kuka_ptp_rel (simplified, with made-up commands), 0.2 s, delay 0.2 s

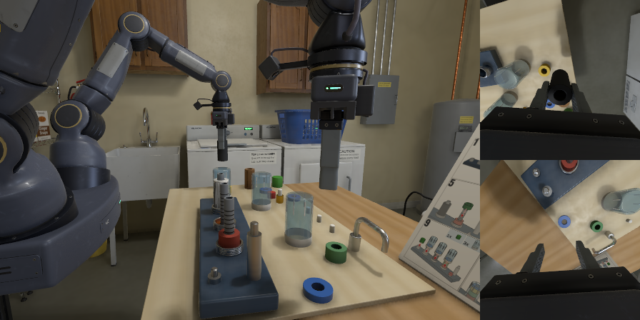R joints -12 34 -38 76 1 69 17, 521 -362 203, 0 0 -100, 60 80 0, 57. L joints -9 29 -13 90 -15 61 -17, 503 253 176, 1 0 -100, 37 93 0, 38. Torso joints 571. Base. Camera 315 -646 280, 27 95 -17, 96 -27 0

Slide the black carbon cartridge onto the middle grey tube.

R: PTP_REL {A1 0.02, A2 0.04, A3 0.02, A4 -0.07, A5 0.01, A6 0.04, A7 0.01}
L: PTP_REL {A1 -6.11, A2 -0.76, A3 1.00, A4 2.71, A5 -0.22, A6 -1.32, A7 6.41}
L: GRIP(0.2)
